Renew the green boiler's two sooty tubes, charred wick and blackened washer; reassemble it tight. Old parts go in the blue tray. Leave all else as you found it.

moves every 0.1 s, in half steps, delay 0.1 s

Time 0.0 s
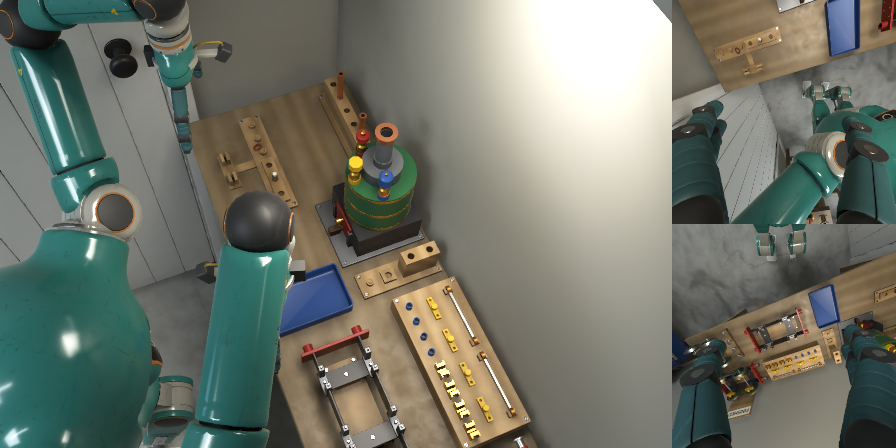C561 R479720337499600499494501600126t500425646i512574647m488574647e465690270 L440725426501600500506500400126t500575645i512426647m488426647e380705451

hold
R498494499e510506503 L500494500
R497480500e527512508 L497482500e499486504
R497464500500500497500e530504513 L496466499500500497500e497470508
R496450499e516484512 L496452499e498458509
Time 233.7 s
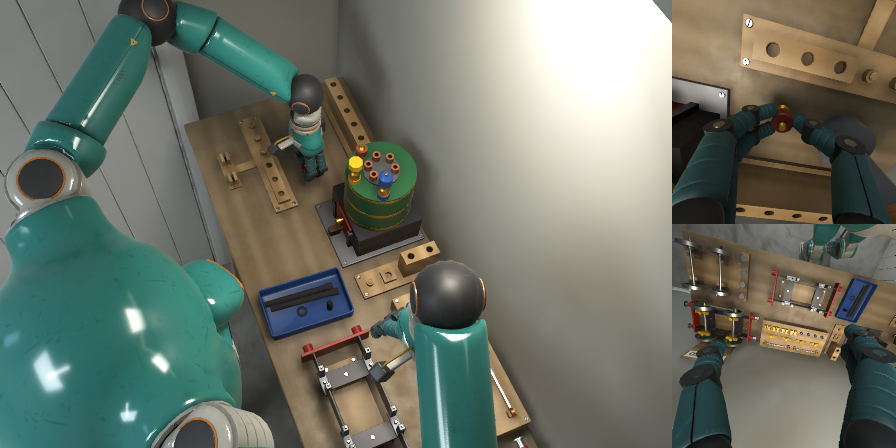C561 R527720318500600499439501579126t500425646i512574647m488574647e525689249 L486808454500600500445500584015t500516645i512485646m488484646e423711460

hold
hold
L500472500
L502438499
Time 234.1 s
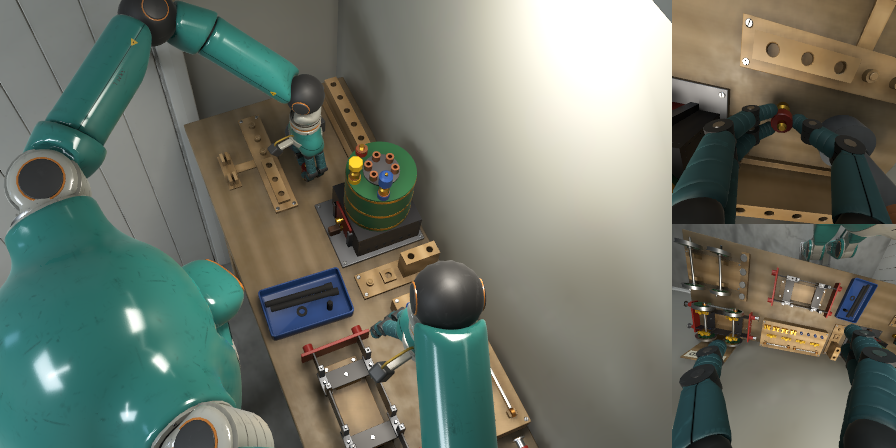C561 R527720317500600499439501579126t500425646i512574647m488574647e525689249 L486808454500600500445500584015t500516645i512485646m488484646e423711460

L506408488
L509392473
L512382463t500483493i500513495m500515495
L512380460t500481491i500515494m500517493
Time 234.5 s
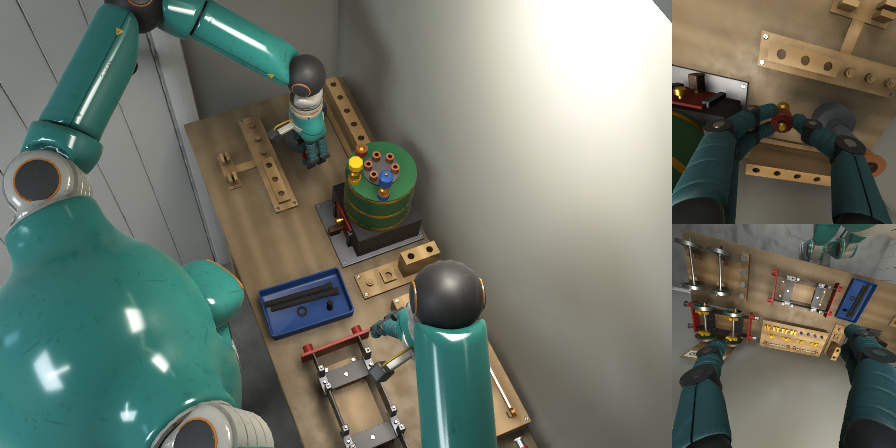C561 R526720318500600499439501579126t500425646i512574647m488574647e525689249 L487790451501600500446500584015t500516645i512485646m488484646e420701459

L512382460t500479490i500517493m500519492e497440477
L514382459
L521386458500496500500i500516493
L532398466498490501500
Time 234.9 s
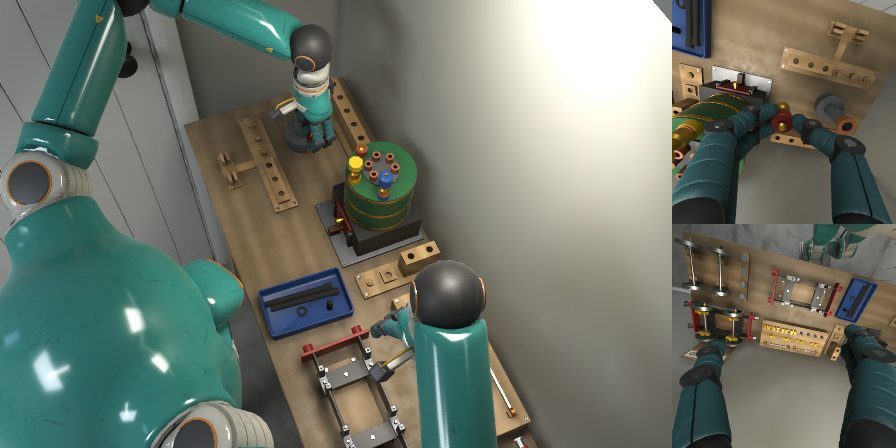C561 R527720317500600499439501579126t500425646i512574647m488574647e525689249 L490763442501600500446500584014t500516645i512486646m488484646e418688455

L557428479498476501500
L579462492500464500500
L577490501500464500500
L562502505502470499500
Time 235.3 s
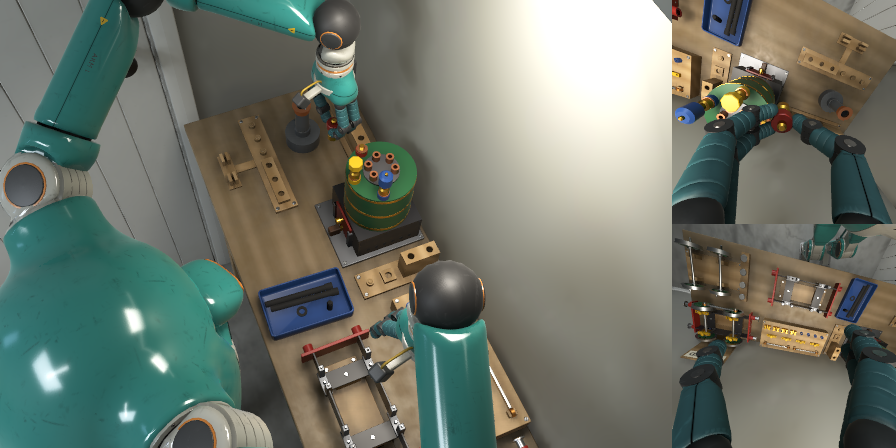C561 R526720317500600499439501579126t500425646i512574647m488574647e525689249 L501747437500600500433500574014t500516645i512486646m488484646e428683448

L540512507502480499500
L526516505502488499500
L514524502500492500500
L504528499
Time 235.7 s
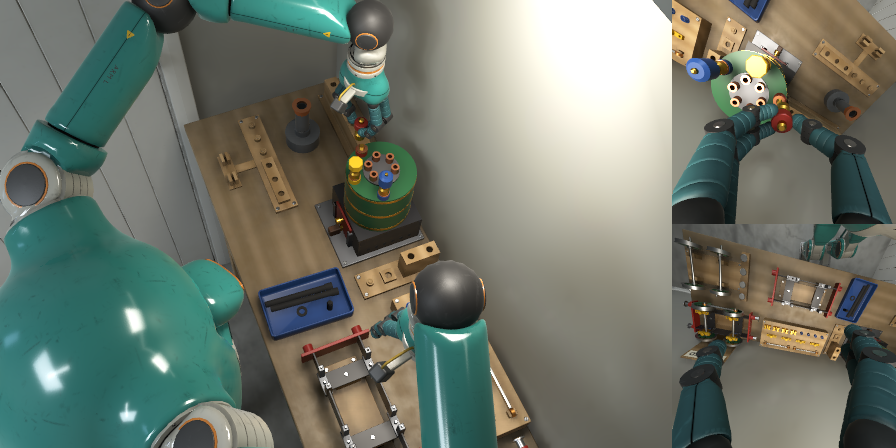C561 R526720317500600499439501579126t500425646i512574647m488574647e525689249 L511749438500600500421500561014t500516645i512486646m488484646e437686443

L500518500
L498506501t500481491i500514494m500517493
Lt500486494i500511496m500513495
L500500500
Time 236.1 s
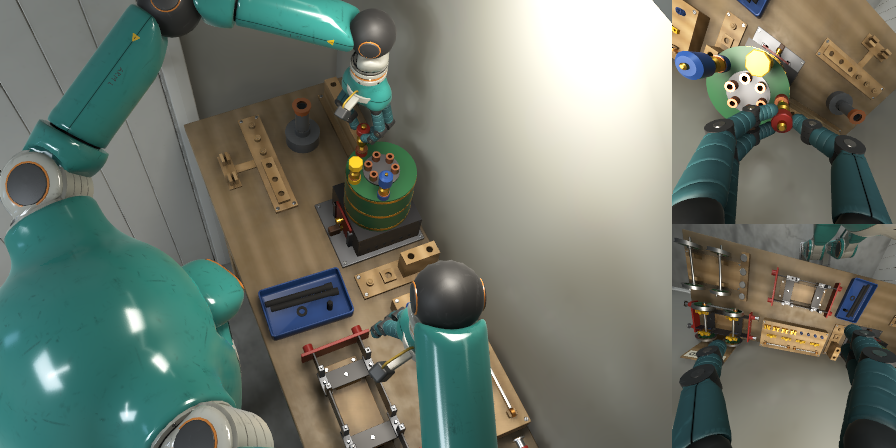C561 R527720318500600499439501579126t500425646i512574647m488574647e525689249 L512753438500600500420500560014t500516645i512486646m488484646e438688444

hold
Lt500485494
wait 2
L500502500
L500504497499500498500
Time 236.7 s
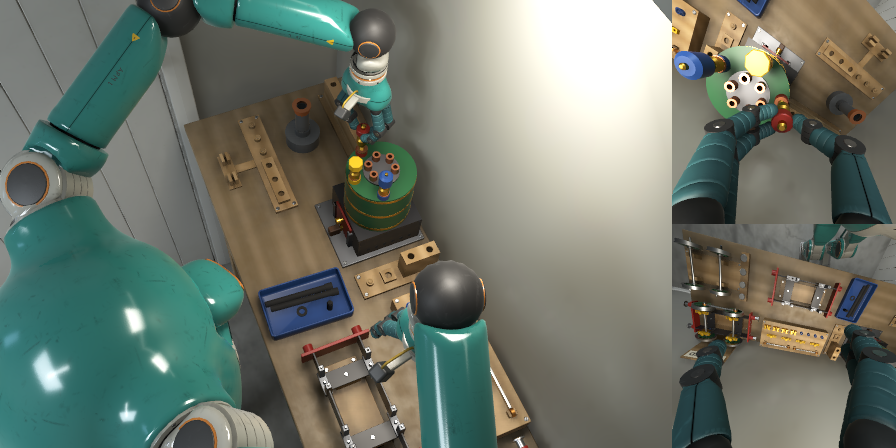C561 R527720317500600499439501579126t500425646i512574647m488574647e525689249 L512753438500600500420500560015t500516645i512485646m488484646e438688444

L500506497
L500504500499500498500
L500502500499500498500
hold
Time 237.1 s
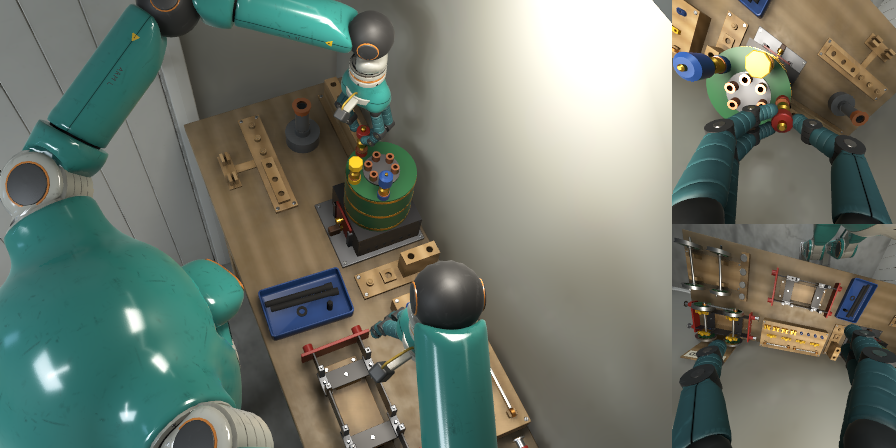C561 R527720317500600499439501579126t500425646i512574647m488574647e525689249 L512754438501600499420501560015t500516645i512485646m488484646e438688444

hold
L500500500
L500504500
L500510500
L500512500
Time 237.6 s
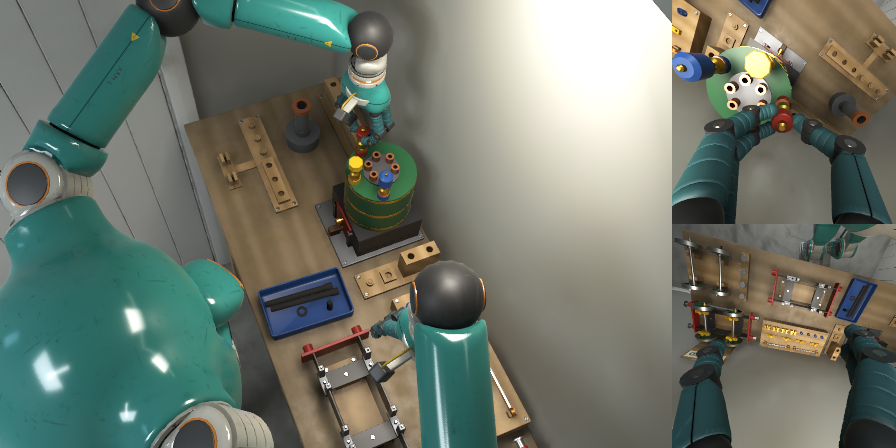C561 R527720317500600499439501579126t500425646i512574647m488574647e525689249 L512755438501600499420502560015t500516645i512485646m488484646e438688444

L500510500
L500500500t500483493i500513495m500515495
Lt500482492i500514494m500516494
hold
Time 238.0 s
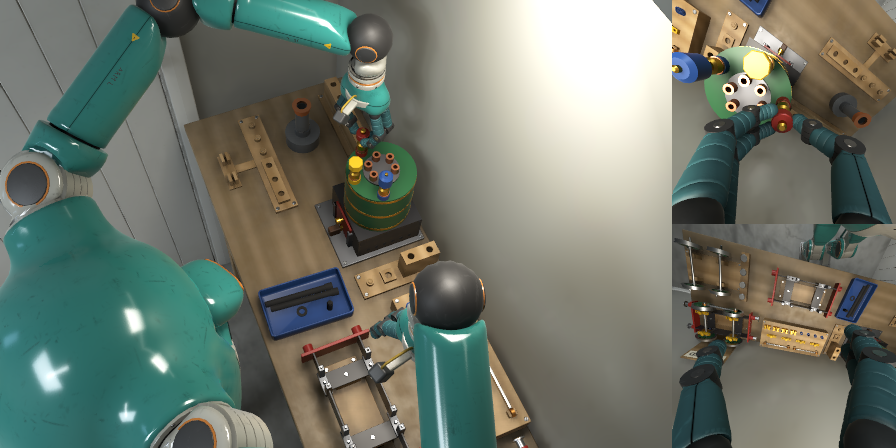C561 R526720317500600499439501579126t500425646i512574647m488574647e525689249 L512756438501600499420502560014t500516645i512485646m488484646e438689445

hold
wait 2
L501500502501550502500t500484493i500512495m500514495
L502502503502600503500t500485494i500511496m500513495
L502502503500618503500
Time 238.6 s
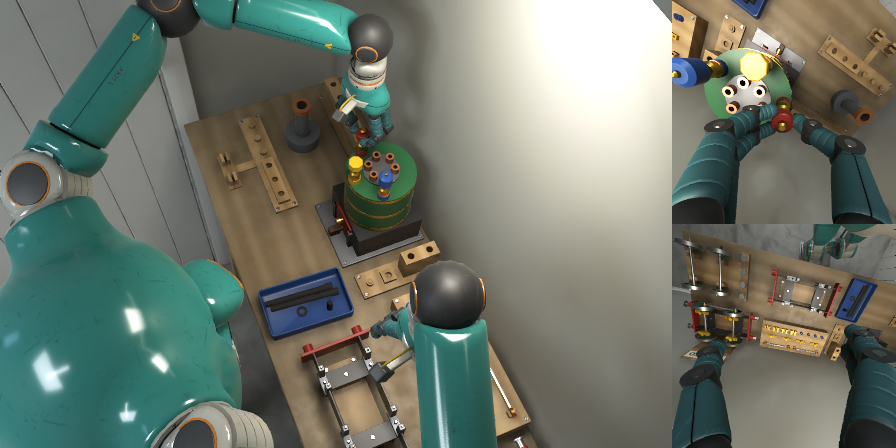C561 R527720317500600499439501579126t500425646i512574647m488574647e525689249 L512756438501600499423502564014t500516645i512486646m488484646e438689445

L503502500498618501500t500484493i500512495m500514495
L503502500498618501500t500482492i500514494m500515494
L503502500500620500500t500479490i500515493m500517493
L503502498500620500500t500478490i500516493m500518493
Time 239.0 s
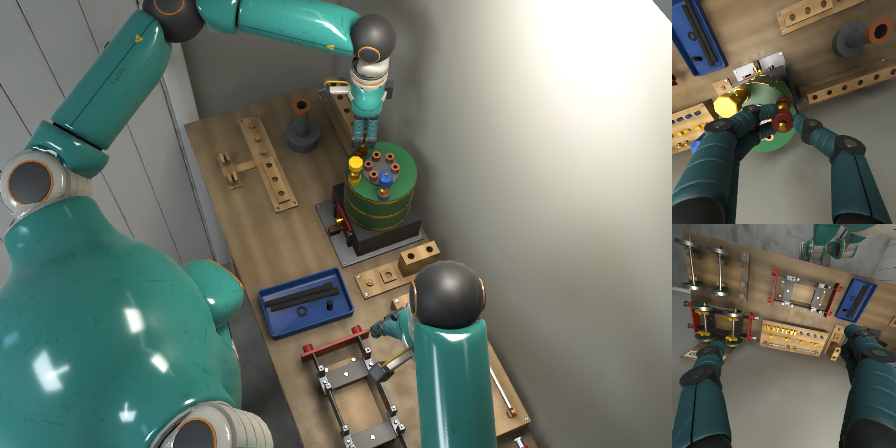C561 R526720318500600499439501579126t500425646i512574647m488574647e525689249 L512756438500600500511500599014t500517645i512486646m488484646e439694446

L503502498498618501500
L503502498498618501500
L502502496498620501500e501508502
L501502494498620501500
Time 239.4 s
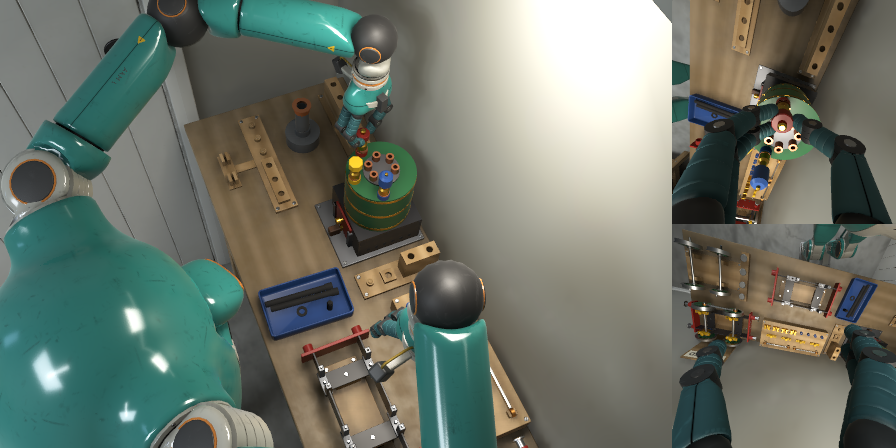C561 R527720318500600499439501579126t500425646i512574647m488574647e525689249 L513756438500600500585500553014t500516645i512486646m488484646e439698448

L501502494498620501500
L499502496498620501500
L498502494498618501500
L496502495498618501500
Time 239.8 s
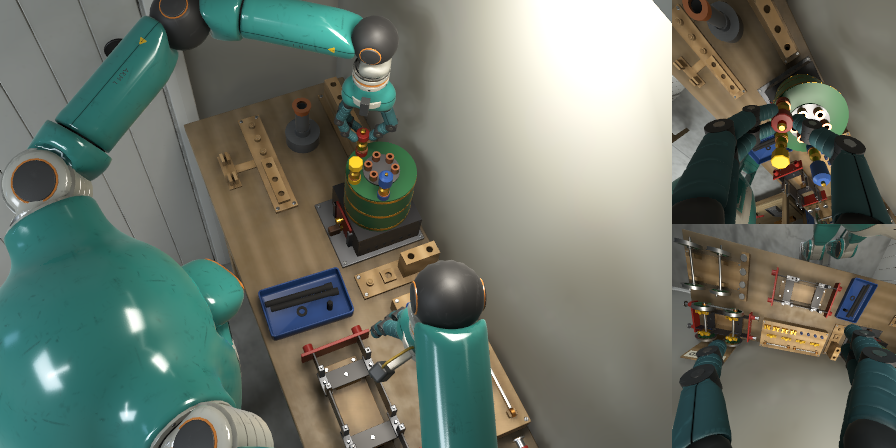C561 R527720318500600499439501579126t500425646i512574647m488574647e525689249 L513756438500600500594500467014t500516645i512486646m488484646e440700448

L496502495498620501500
L496502495498620501500
L495502496498620501500
L496502498498620501500e498506504
